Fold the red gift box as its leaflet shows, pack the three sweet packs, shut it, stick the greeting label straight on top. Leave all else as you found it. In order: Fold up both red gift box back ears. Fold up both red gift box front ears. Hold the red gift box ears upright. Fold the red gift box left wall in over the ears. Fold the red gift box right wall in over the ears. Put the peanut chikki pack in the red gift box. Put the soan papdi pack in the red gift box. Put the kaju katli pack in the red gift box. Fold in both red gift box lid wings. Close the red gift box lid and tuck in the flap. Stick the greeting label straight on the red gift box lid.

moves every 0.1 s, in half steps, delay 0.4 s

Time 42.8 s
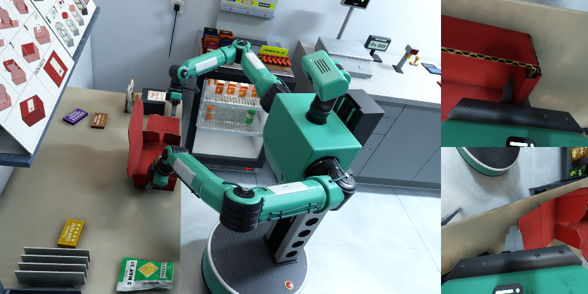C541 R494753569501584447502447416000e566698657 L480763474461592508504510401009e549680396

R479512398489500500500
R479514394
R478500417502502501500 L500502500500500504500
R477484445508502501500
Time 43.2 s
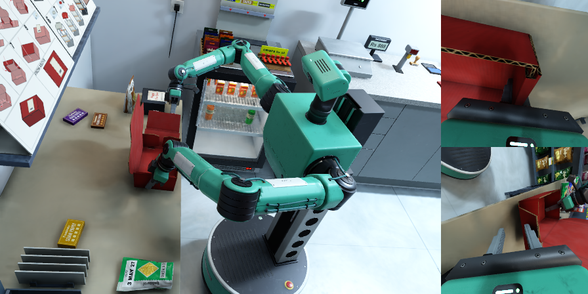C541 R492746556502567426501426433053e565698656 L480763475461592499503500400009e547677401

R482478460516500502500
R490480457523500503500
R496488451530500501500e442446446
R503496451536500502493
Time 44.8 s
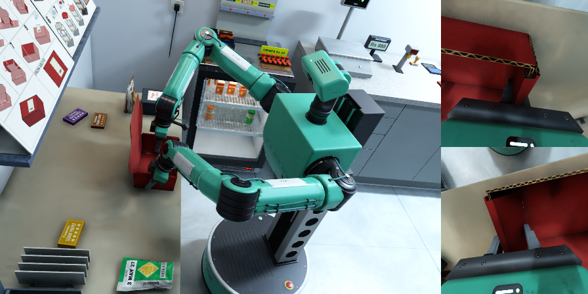C541 R482760526489599498502498400041e517672611 L480763474461592499504500400009e547677402

hold
R501500509
hold
hold
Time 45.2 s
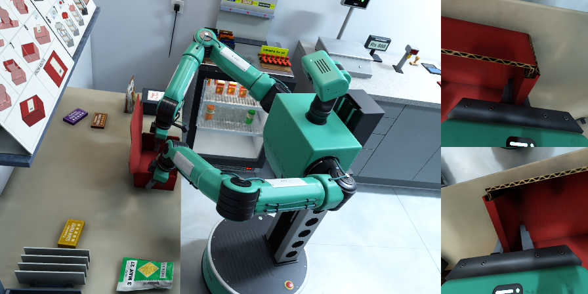C541 R481761528486599498502499400024e517674612 L480763475461592499504500400009e547677402

hold
R501498509503500499497
R502498512
R502500512502500501497
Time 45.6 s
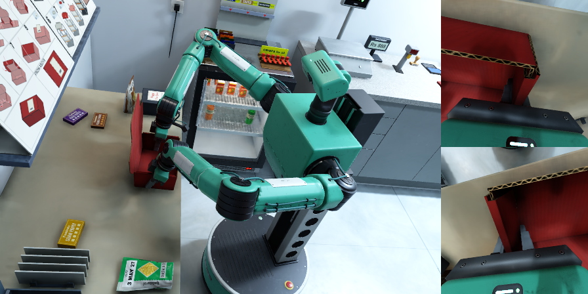C541 R481762529486599499502499400024e517674613 L480763475461592499504500400009e547677402

R501500509503500503500
R497502507503500514497
R496506505503502525500e500508504
R493510506502502533497e500526511
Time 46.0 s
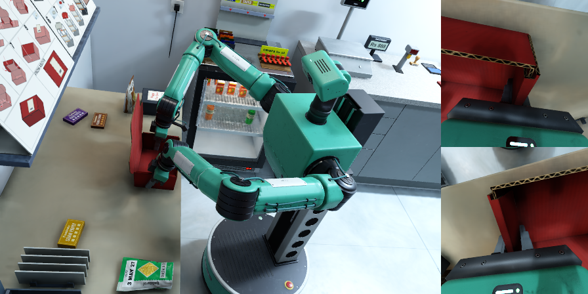C541 R481761530486599499502499400021e518674613 L480763475461592499504500400009e547677402

R491514505503500536500e497528507
R493518506503500525497e496520500
R499524508e494512493
R501526509502502505497
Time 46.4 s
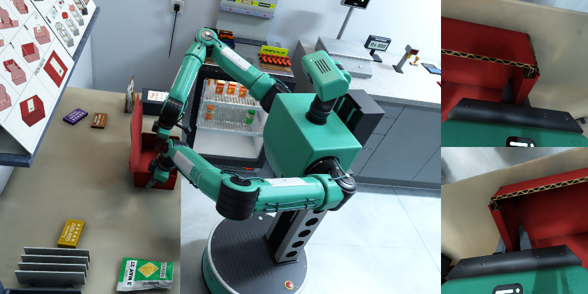C541 R480762530474597499502499400017e518675614 L480763475461592499504500400009e547677403

hold
hold
R503510510504500500497
R503498510505500493497
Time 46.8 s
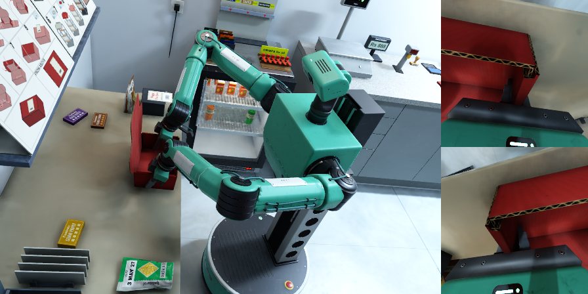C541 R479762530463593498503499400015e519677616 L480763475461592498504500400009e547677403

R503494510
R501496509503502497497
R501496507502502501497
R500498504502500501497
hold
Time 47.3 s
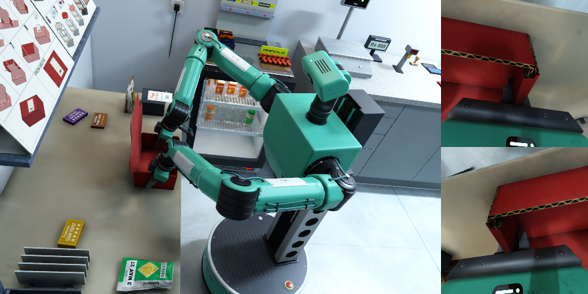C541 R480762530465594499502499400014e519677616 L480763475461592498504500400009e547677403

R500498504500500500497
hold
hold
R500498504501502507500
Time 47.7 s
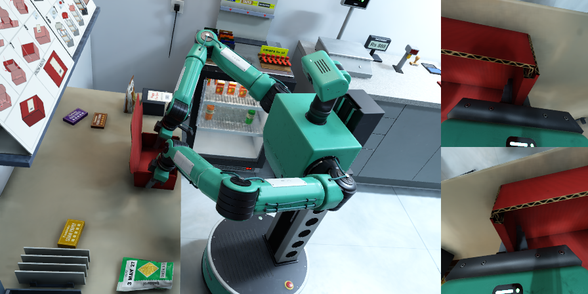C541 R480761531466594499502500400009e519677616 L480763475461592499504500400009e547677402

R498500504502502512500
R498504504500502511500
R498508504500502511500
R498516504
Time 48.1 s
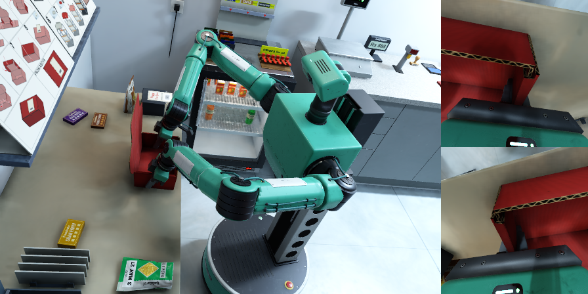C541 R480761531466594499503500400009e519677616 L480763475461592499504500400009e547677402

R498522504
R500528504
R500532504
hold
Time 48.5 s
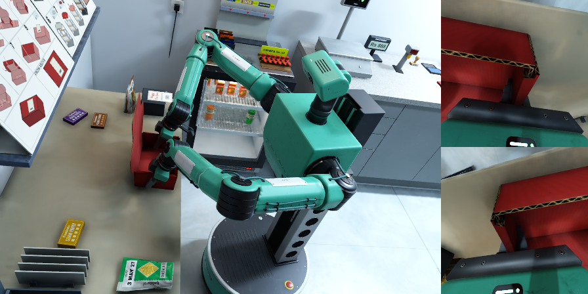C541 R480761531462593499503500400009e519677617 L480762476460591499504500400009e547677402

R500530504
hold
hold
hold
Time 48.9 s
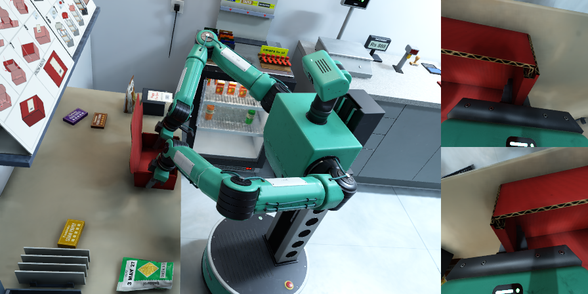C541 R479762531462592498503499400009e519678616 L481763475461592499504500400009e546677403

R502504501502502496519 L504488495501502498519
R503482497503502488500 L507478499500504494500
R502476496502502490500 L506478500502506494500
R505480498
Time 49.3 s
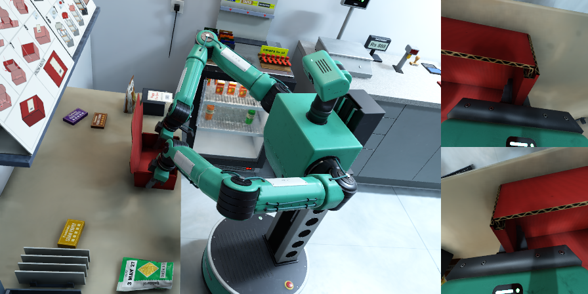C541 R479762531462592498503499400009e519678616 L481763475461592499504500400009e546677403

hold
hold
hold
hold
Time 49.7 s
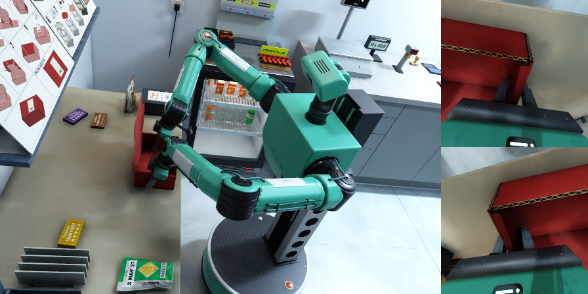C541 R479760530468595500502501400028e519676616 L481760475465594499502500400028e547676402

L503498499
hold
hold
hold
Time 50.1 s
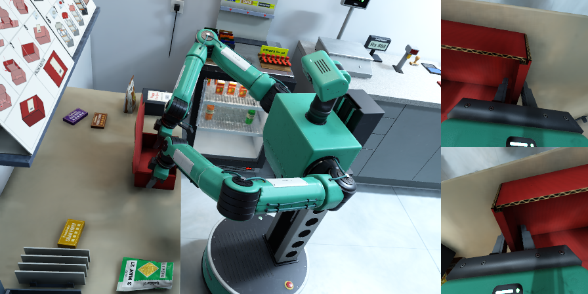C541 R480759530468595500502500400028e519676616 L481760475465594500501500400028e547676402

hold
L503500497
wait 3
R505474498500500494500 L505476498499498493500
R509444499499500487503e509476504 L510448497500496485500
R514410503499500480500e517462507 L516414498501494477500
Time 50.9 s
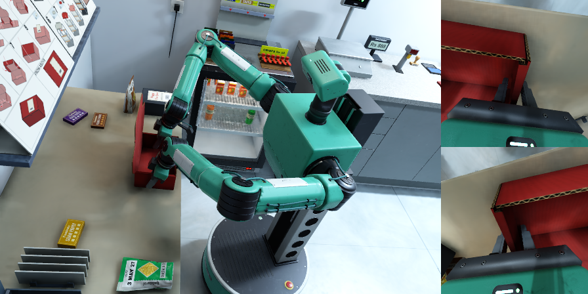C541 R480759530468595500502500400028e519676616 L481760475465593500501501400028e547676401

R516396509499502476504e519462508 L521398491501492472506
R509414530498516478500 L516412472501484477500
R498444558497534486509 L507440447502472486509
R487470585497554490500 L495464416501454492500e524482469
